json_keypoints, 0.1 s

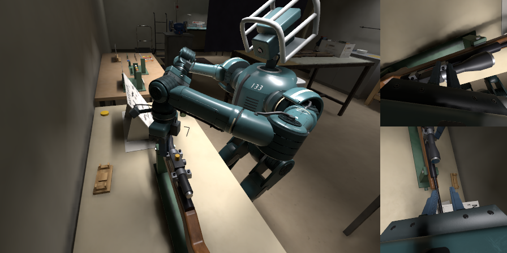R 448 -64 297, 51 51 -69, 81 -2 59, 30. L 523 180 234, 0 0 -100, -58 -82 0, 15. Base. Camera 622 625 629, -31 -77 -55, -94 33 7
{"right": {"points": [386.3, -126.0, 379.2, 427.8, -63.9, 282.0, 468.2, -64.8, 311.6]}, "left": {"points": [522.5, 180.1, 353.9, 512.5, 165.9, 233.9, 532.6, 194.3, 233.9]}, "base": [0.0, 0.0, 0.000]}

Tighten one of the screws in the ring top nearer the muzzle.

{"right": {"points": [386.0, -125.9, 379.2, 427.5, -63.8, 282.0, 467.8, -64.7, 311.6]}, "left": {"points": [522.9, 184.1, 353.6, 517.4, 162.6, 233.8, 527.9, 203.5, 233.5]}, "base": [0.0, 0.1, 0.000]}
